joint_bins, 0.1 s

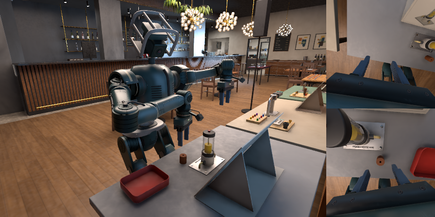R joints 80 33 -86 126 -99 94 -103, 325 -81 121, 1 0 -100, 27 -96 1, 62. L joints 105 70 -87 127 -76 100 -123, 343 274 242, 1 0 -100, -2 -100 0, 60. Torso joints 403. Base. Camera 812 -697 512, -68 68 -29, 71 70 -2

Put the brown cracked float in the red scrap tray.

124 128 125 127 122 125 126 144 128 128 128 128 128 128 128 139 128 128 128 128
